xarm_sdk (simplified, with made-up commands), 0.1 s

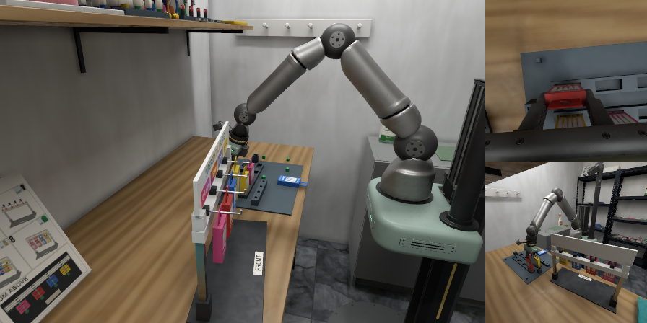R 629 -23 98, 26 0 -96, 0 -100 0, 51. Base. Camera 306 994 573, 24 -89 -38, -96 -26 1
arm.set_servo_cartesian([629.0, -23.3, 98.2, 179.8, -15.3, -0.2])
arm.set_gripper_position(391)
base.move(0.0, 0.0, 0.0)

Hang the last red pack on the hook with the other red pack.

arm.set_servo_cartesian([622.2, -8.4, 140.7, 179.8, -15.6, 0.0])
arm.set_gripper_position(363)
base.move(0.0, 0.1, 0.0)
